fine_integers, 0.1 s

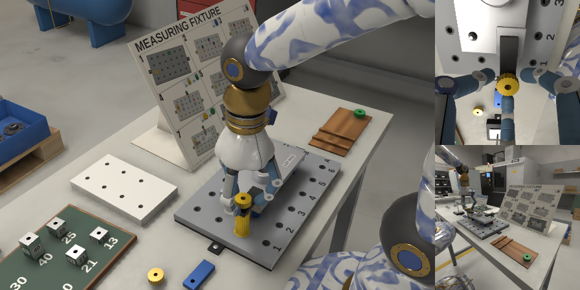R 333 -5 102, -1 1 -100, -89 46 1, 37, tips 0 -26 146, 23 13 146, -22 13 147. Base. Camera 85 442 593, 45 -67 -60, -83 -55 -1
33261,-452,10161,16379,-26793,-119,3705,0,-2646,14630,2331,1345,14642,-2249,1343,14655,0,0,0

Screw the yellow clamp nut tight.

33251,-427,10165,16236,-26886,-106,3650,0,-2550,14629,2227,1289,14645,-2150,1239,14658,-11,-5,-3
